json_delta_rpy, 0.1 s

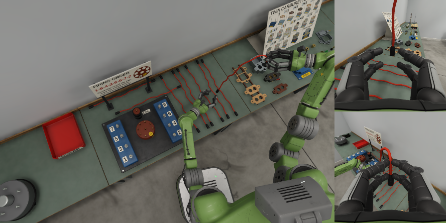R 637 -260 524, 45 79 -41, 87 -50 0, 2, tips 18 -8 148, 18 10 148, -18 12 146, -18 -10 145. L 631 -48 205, 56 -81 -14, -82 -57 -2, 33, tips 18 25 146, 18 -24 146, -18 -24 146, -18 24 146. Base. Camera 206 356 1354, 31 -9 -95, -21 -98 3

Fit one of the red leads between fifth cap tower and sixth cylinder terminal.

{"right": {"grip": 0.00}, "left": {"position": {"x": 3.6, "y": -9.8, "z": 5.6}, "rotation": {"roll": 0.7, "pitch": 0.2, "yaw": -0.2}, "grip": 0.18, "thumb": {"thumb_x": 0.0, "thumb_y": -7.6, "thumb_z": -1.7}, "index": {"index_x": 0.0, "index_y": 8.8, "index_z": -2.5}, "middle": {"middle_x": 0.0, "middle_y": 8.8, "middle_z": -2.5}, "ring": {"ring_x": 0.0, "ring_y": -8.8, "ring_z": -2.5}}}
